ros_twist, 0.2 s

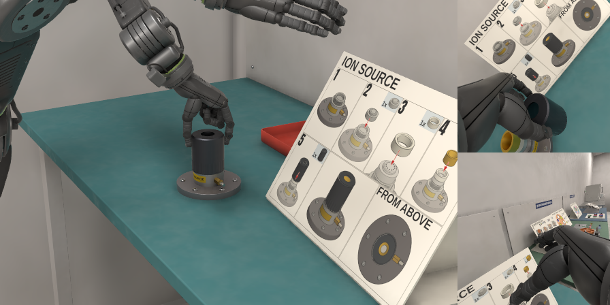R 514 -286 388, 80 17 -58, 36 -90 24, 81, tips 13 -10 103, 18 89 104, 3 90 105, -11 90 102, -24 88 86. L 459 -48 141, 0 0 -100, -97 23 0, 34, tips 13 -6 105, 13 -68 105, 5 -38 53, -8 -35 47, -18 -35 43. Base. Camera 47 -1139 575, 35 86 -37, 92 -38 0

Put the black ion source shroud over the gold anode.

right_twist: {linear: {x: 0.000, y: 0.000, z: 0.000}, angular: {x: 0.00, y: 0.00, z: 0.00}}
right_gripper: {position: 0.081}
right_thumb: {thumb_x: 0.000, thumb_y: 0.000, thumb_z: 0.000}
right_index: {index_x: 0.000, index_y: 0.000, index_z: 0.000}
right_middle: {middle_x: 0.000, middle_y: 0.000, middle_z: 0.000}
right_ring: {ring_x: 0.000, ring_y: 0.000, ring_z: 0.000}
right_little: {little_x: 0.000, little_y: 0.000, little_z: 0.000}
left_twist: {linear: {x: 0.029, y: 0.080, z: 0.055}, angular: {x: -0.01, y: 0.00, z: 0.68}}
left_gripper: {position: 0.019}
left_thumb: {thumb_x: 0.000, thumb_y: 0.000, thumb_z: 0.000}
left_index: {index_x: 0.000, index_y: 0.000, index_z: 0.000}
left_middle: {middle_x: 0.000, middle_y: 0.000, middle_z: 0.000}
left_ring: {ring_x: 0.000, ring_y: 0.000, ring_z: 0.000}
left_little: {little_x: 0.000, little_y: 0.000, little_z: 0.000}
cmd_vel: {linear: {x: 0.000, y: 0.000}, angular: {z: 0.00}}
